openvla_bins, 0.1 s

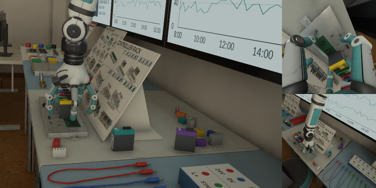R -223 42 1070, -14 92 36, -32 -39 86, 110, tips 0 -61 147, 58 -19 147, 34 54 146, -34 54 146, -58 -19 147. Base. Camera 1160, 9 -97 -24

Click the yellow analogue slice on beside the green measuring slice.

128 128 127 128 128 128 141 128 127 128 129 128 128 128 129 128 127 128 128 127 127 128 128 128 128
